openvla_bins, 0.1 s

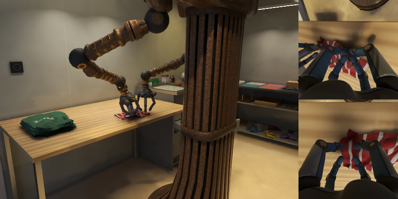R -31 80 1784, 0 97 22, -100 0 -2, 53, tips 0 -36 179, 37 0 179, 0 37 179, -36 0 179. L -127 106 1625, 28 83 48, 5 49 -87, 10, tips 0 16 174, 13 1 172, 0 -14 172, -13 1 173. Base. Camera 1319, 0 -98 -22

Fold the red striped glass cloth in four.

129 131 127 128 128 128 70 128 128 128 128 128 128 128 128 128 128 128 128 128 128 128 128 128 128 0 128 128 128 128 128 128 128 128 128 128 128 128 128 128 128
